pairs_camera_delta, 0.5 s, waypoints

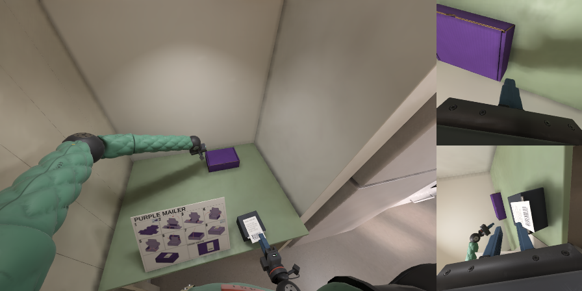R 202 439 679, -18 -35 92, 9 92 37, 30. L -128 63 1088, 11 38 92, -96 27 0, 0. Base. Head -5 41. Camera 915, 0 -75 -66

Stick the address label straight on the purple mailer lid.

R: position x=+7 y=+60 z=+18 rotation rx=+10.0 ry=-1.6 rz=+1.7 | L: position x=+0 y=+0 z=+1 rotation rx=+0.0 ry=+0.0 rz=+0.0 | base forward=+0 left=+0 turn_left=+0.0
